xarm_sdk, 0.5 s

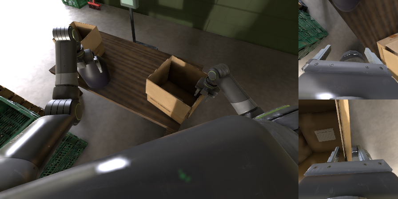R 387 -433 221, 0 0 -100, -85 -53 0, 55. L 648 138 353, 4 0 -100, 0 -100 0, 110. Camera 119 -23 849, 48 -16 -86, -31 -95 0
right.set_servo_cartesian([386.7, -432.9, 220.6, -179.9, 0.1, -58.2])
right.set_gripper_position(422)
left.set_servo_cartesian([648.3, 137.9, 352.5, 179.9, -2.0, -0.1])
left.set_gripper_position(850)

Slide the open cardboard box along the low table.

right.set_servo_cartesian([392.2, -430.5, 274.7, -179.8, 0.0, -55.7])
left.set_servo_cartesian([648.4, 137.9, 352.5, 179.9, -2.0, -0.1])
